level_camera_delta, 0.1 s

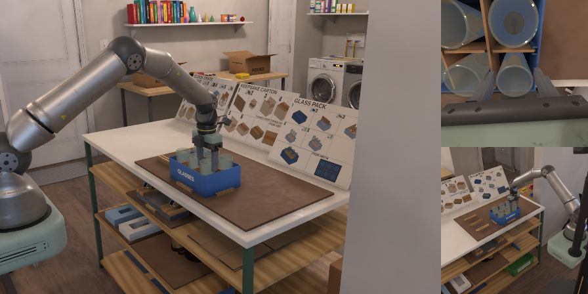R -49 503 1307, 0 100 0, 66 0 -75, 65. Base. Camera 614, 0 32 95, 100 1 0

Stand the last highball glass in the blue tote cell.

R500494500
